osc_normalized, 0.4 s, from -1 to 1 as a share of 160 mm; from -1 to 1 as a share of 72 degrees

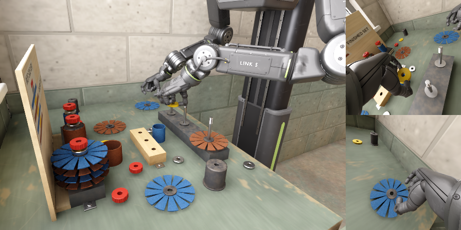R 298 -299 46, 27 18 -94, 56 -83 0, 26, tips 13 12 90, 13 66 92, 5 36 62, -8 34 55, -18 33 50. L 346 20 114, -15 -21 -97, -82 57 0, 20, tips 14 -16 91, 14 -61 91, 5 -38 53, -8 -35 48, -18 -35 43. Base. Camera 658 595 358, -44 -81 -39, -89 46 4

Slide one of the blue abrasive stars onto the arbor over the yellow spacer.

[-0.001, 0.003, 0.001, 0.000, 0.000, 0.000, 0.34, 0.000, 0.000, 0.000, 0.000, 0.000, 0.000, 0.000, 0.000, 0.000, 0.000, 0.000, 0.000, 0.000, 0.000, 0.000, -0.211, 0.503, 0.089, 0.000, 0.000, 0.130, 0.86, 0.000, -0.006, -0.002, 0.000, 0.000, 0.000, 0.000, 0.000, 0.000, 0.000, 0.000, 0.000, 0.000, 0.000, 0.000, 0.000, 0.000, 0.000]
